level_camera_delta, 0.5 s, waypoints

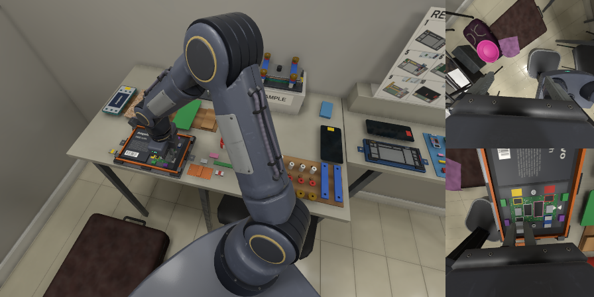R -182 635 404, 0 100 0, 25 0 97, 15. L -507 310 -65, 0 100 0, 81 0 59, 110. Base. Head -36 56. Camera 674, 0 83 56, 100 0 0

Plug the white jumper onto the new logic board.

R499506501500500500485 L500500500 B500500500
